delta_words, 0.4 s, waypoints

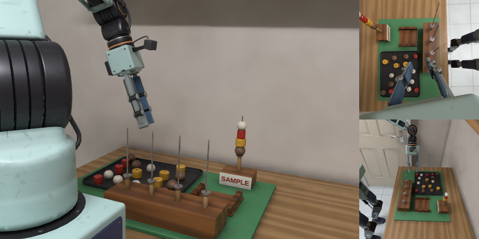R -83 195 884, 33 94 -11, -17 -6 -98, 44. Base. Camera 1256, 1 22 98, 100 -3 0

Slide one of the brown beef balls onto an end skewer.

R right 72 down 138 away 64 tipaway 4 ccw 14 tipleft 20 B500500500
